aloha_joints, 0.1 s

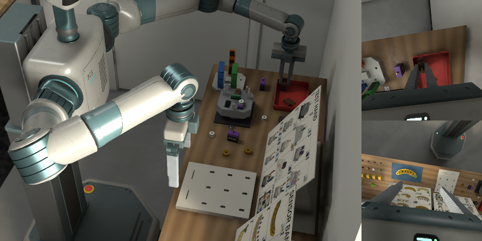R joints 147 56 -122 108 -57 98 -134, 484 -359 414, 0 0 -100, 0 100 0, 128. L joints 86 47 -98 60 93 -79 -78, 721 488 49, 0 0 -100, 100 -1 0, 19. Torso joints 643. Base. Camera 702 -1270 1435, -17 71 -68, 98 22 -1
[1.503, 0.815, -1.715, 1.040, 1.629, -1.376, -1.357, 0.15, 2.566, 0.973, -2.130, 1.886, -0.993, 1.708, -2.343, 1.00, 0.643, 0.000, 0.000, 0.000]

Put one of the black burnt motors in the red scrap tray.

[1.495, 0.813, -1.713, 1.038, 1.625, -1.367, -1.357, 0.00, 2.566, 0.974, -2.130, 1.887, -0.993, 1.708, -2.343, 1.00, 0.643, 0.000, 0.000, 0.000]
